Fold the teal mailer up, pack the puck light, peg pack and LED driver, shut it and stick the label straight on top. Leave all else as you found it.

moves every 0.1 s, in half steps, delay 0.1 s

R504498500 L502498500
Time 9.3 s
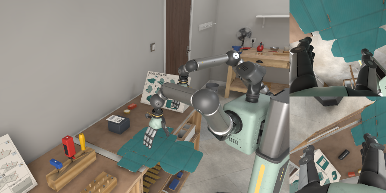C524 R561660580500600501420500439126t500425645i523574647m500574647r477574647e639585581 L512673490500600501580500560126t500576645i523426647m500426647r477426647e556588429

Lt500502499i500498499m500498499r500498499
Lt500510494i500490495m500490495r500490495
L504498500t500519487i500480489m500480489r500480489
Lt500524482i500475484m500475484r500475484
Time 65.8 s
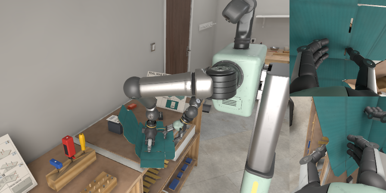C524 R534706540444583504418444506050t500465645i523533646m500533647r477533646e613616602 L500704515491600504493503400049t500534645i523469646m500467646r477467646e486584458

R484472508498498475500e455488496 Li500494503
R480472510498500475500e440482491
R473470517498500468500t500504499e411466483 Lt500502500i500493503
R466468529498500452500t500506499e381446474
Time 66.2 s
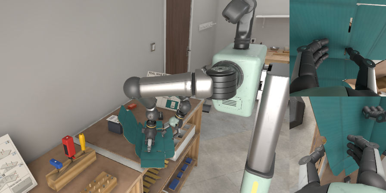C524 R531701541459591502409459506054t500461645i523533646m500533647r477533646e606614601 L500703515491599504493504400049t500534645i523468646m500467646r477467646e486584458

R457466537499500443500t500507499e369434462
R448466538499502446500t500508499e374426452
R441472530500502460500t500509499e390428447
R435482520500500481500t500509499e418440453 Li500499502
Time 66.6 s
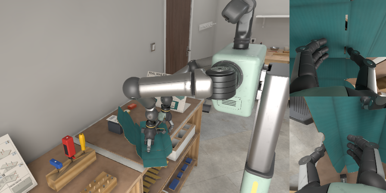C524 R522695549494600500400494507053t500462645i523533646m500533647r477533646e581602594 L499703515491599505494505400051t500535645i523463647m500467646r477467646e486584457

R433496514500500493500t500509499e435456454 Li500500502
R442510509t500509499 Li500501501
R451516505 Li500502501
R467518504t500509499 Lt500500499i500503501
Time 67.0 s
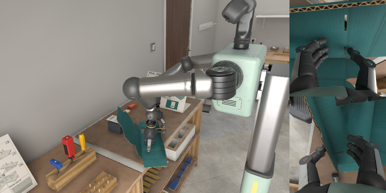C524 R510695551501600500400501507051t500464645i523533646m500533647r477533646e567593585 L499703515491599505494505400051t500535645i523463647m500467646r477467646e486584457

R481514503 Lt500498499i500502499m500501500
R490508504 Lt500494499i500504499m500503500r500502500
R501500502 Lt500490499i500506499m500504500r500504500
R513488501 Lt500489499i500508500m500505500r500505500
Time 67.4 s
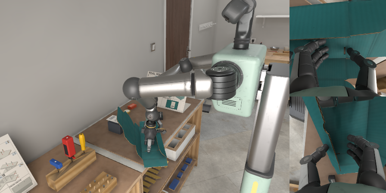C524 R507697551501600500400501507048t500467645i523533646m500533647r477533646e565594581 L499704514491599505493504400046t500533644i523461646m500469646r477469646e486584458

R527474502 Lt500491499
R540462500 Lt500497500m500501500r500501500
R548452500t500503499 Lt500502500m500498500r500499500
R543442504e524458537 Lt500506501r500498500
